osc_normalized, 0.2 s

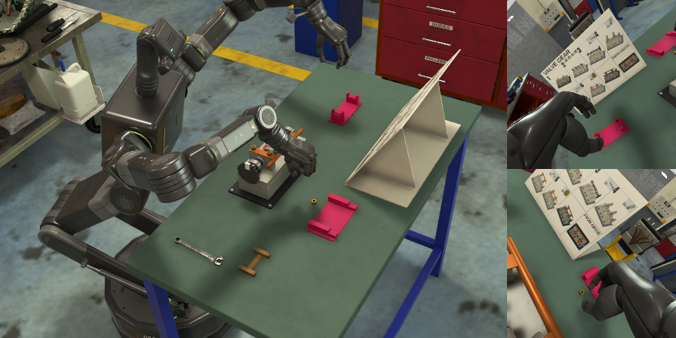R 544 -115 951, 0 0 -100, 99 12 0, 11, tips 15 28 125, 16 65 125, 7 44 74, -10 40 66, -21 39 59. L 568 284 1062, 0 0 -100, -93 37 0, 46, tips 14 -16 125, 24 -76 125, 6 -77 125, -10 -40 66, -21 -39 59. Camera 797 -1372 2119, -22 71 -67, 97 23 -7

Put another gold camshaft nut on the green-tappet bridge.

[0.117, -0.044, -0.154, -0.008, 0.000, 0.318, 0.77, 0.000, 0.000, 0.000, 0.000, 0.000, 0.000, 0.000, 0.000, 0.000, 0.000, 0.000, 0.000, 0.000, 0.000, 0.000, 0.001, -0.004, 0.001, 0.000, 0.000, 0.000, 0.04, 0.000, 0.000, 0.000, 0.000, 0.000, 0.000, 0.000, 0.000, 0.000, 0.000, 0.000, 0.000, 0.000, 0.000, 0.000]
